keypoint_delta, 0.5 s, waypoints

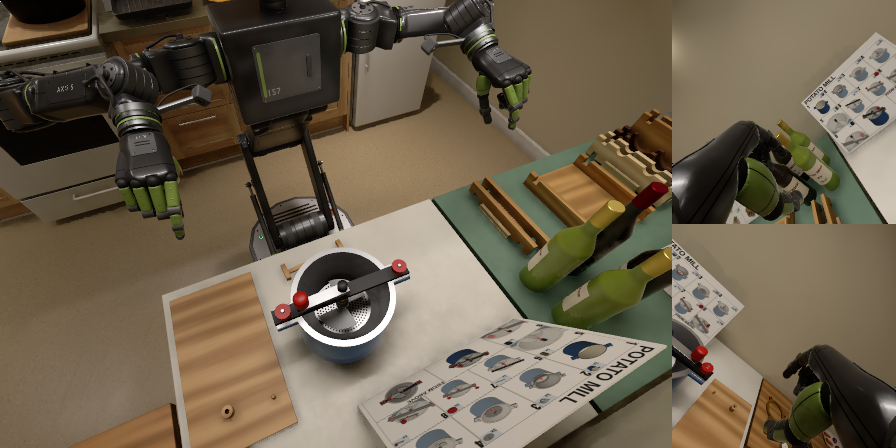R -246 415 302, 9 89 -45, 40 -45 -80, 39, tips 15 9 124, 15 84 125, 7 43 74, -10 41 66, -21 39 59. L 336 420 561, 28 89 -37, -34 45 83, 31, tips 15 -15 124, 16 -78 126, 6 -43 74, -10 -40 66, -21 -39 60. Base. Camera 759, 0 81 58, 100 0 0

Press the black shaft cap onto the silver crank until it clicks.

done
